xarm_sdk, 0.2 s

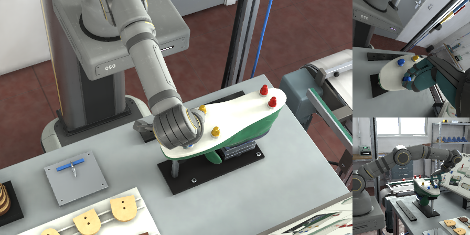R 523 -1 192, 0 0 -100, -58 81 0, 11, tips 13 25 105, 20 47 106, 6 50 105. Base. Camera 1105 -370 1223, -51 29 -81, 44 90 5
arm.set_servo_cartesian([523.4, -0.6, 191.6, 179.9, -0.1, -144.2])
arm.set_gripper_position(115)
arm.move_thumb(13.1, 24.8, 104.5)
arm.move_index(20.3, 46.7, 106.3)
arm.move_middle(5.7, 49.8, 105.0)
base.move(0.0, 0.0, 0.0)

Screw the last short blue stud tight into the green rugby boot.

arm.set_servo_cartesian([523.9, -1.1, 191.0, 179.9, -0.1, -147.7])
arm.set_gripper_position(0)
arm.move_thumb(13.1, 35.5, 102.0)
arm.move_index(19.1, 43.0, 104.2)
arm.move_middle(4.8, 43.2, 103.7)
